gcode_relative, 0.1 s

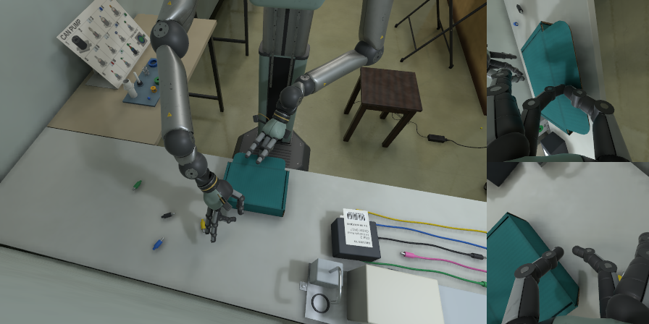R 702 -36 86, 20 50 -84, 81 -57 -14, 13, tips 0 -16 145, 23 102 129, 0 15 147, -23 103 129. L 460 4 72, 67 -29 -68, -63 27 -73, 0, tips 0 2 141, 23 -89 140, 0 -9 146, -23 -92 138. Base. Camera 939 74 837, -49 -15 -86, -22 97 -4

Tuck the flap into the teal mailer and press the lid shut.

T1 G91 G1 X-2.6 Y5.1 Z-7.8
T2 M100 (thumb) 0.0 3.6 1.2
T2 M100 (index) 0.0 1.7 0.9
T2 M100 (middle) 0.0 -4.7 2.5
T2 M100 (ring) 0.0 2.4 2.0
